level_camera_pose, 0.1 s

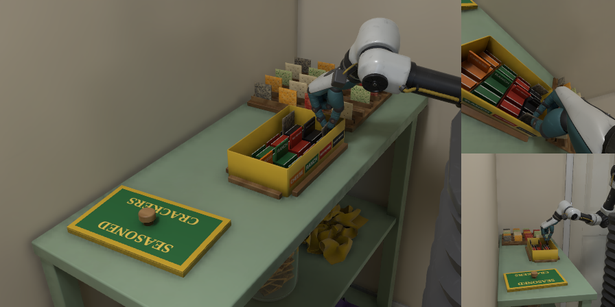R 177 523 1011, 9 99 10, -75 0 66, 0, tips 15 39 124, 16 54 126, 7 45 63, -10 42 56, -22 41 51. Base. Camera 589, -3 50 86, 100 5 0
R544631503509599510425500566000t500500500i500500500m500500500r500500500l500500500 B500500500

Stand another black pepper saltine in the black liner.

R545631504501600500425501566000t501511497i502489496
